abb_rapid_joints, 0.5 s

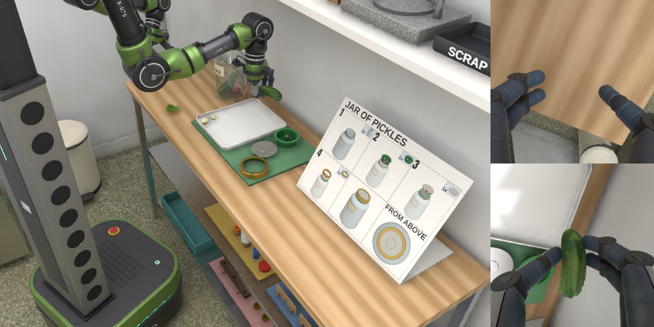R joints 21 6 97 -6 -110 -33, 525 -363 170, 50 9 -86, 85 16 51, 21, tips 0 -19 146, 12 18 147, -12 20 148. L joints 0 30 45 12 -113 -8, 559 164 78, 3 -27 -96, -100 3 -4, 60, tips 0 39 145, 12 -38 147, -12 -38 147. Torso joints 767. Base. Camera -541 -1151 934, 60 49 -63, 63 -78 -1
T_ROB_R: MoveAbsJ [21.0,5.9,97.0,-5.6,-110.5,-33.1], vmax, fine, tool0;
T_ROB_R: g_MoveTo 21.4;
T_ROB_R: Set_thumb [0.0,-19.2,146.2];
T_ROB_R: Set_index [11.5,18.4,147.2];
T_ROB_R: Set_middle [-11.5,20.2,147.5];
T_ROB_L: MoveAbsJ [0.3,29.7,45.2,11.6,-113.3,-7.5], vmax, fine, tool0;
T_ROB_L: g_MoveTo 60.1;
T_ROB_L: Set_thumb [0.0,39.1,145.4];
T_ROB_L: Set_index [11.5,-38.1,146.8];
T_ROB_L: Set_middle [-11.5,-38.1,146.8];
Set_torso [767.2];
Set_base [0.0,0.0,0.0];

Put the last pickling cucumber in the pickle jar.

T_ROB_R: MoveAbsJ [15.2,1.4,108.5,19.5,-111.9,-8.8], vmax, fine, tool0;
T_ROB_R: g_MoveTo 6.6;
T_ROB_R: Set_thumb [0.0,-6.6,142.1];
T_ROB_R: Set_index [11.5,8.7,144.5];
T_ROB_R: Set_middle [-11.5,9.1,144.6];
T_ROB_L: g_MoveTo 60.6;
T_ROB_L: Set_thumb [0.0,39.4,145.4];
T_ROB_L: Set_index [11.5,-38.4,146.8];
T_ROB_L: Set_middle [-11.5,-38.4,146.8];
Set_base [0.1,-0.1,0.0];
